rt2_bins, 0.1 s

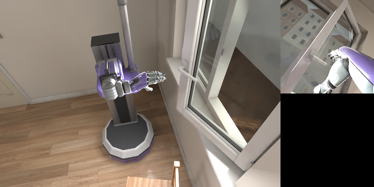R 465 266 1361, -11 83 -55, 6 56 83, 93, tips 15 -10 122, 21 103 119, 4 105 123, -13 105 119, -28 102 98. Camera 1080 145 1944, -69 4 -72, 15 98 -9

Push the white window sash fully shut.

0 120 145 131 132 124 135 0 128 128 128 128 128 128 128 128 128 128 128 128 128 128 128
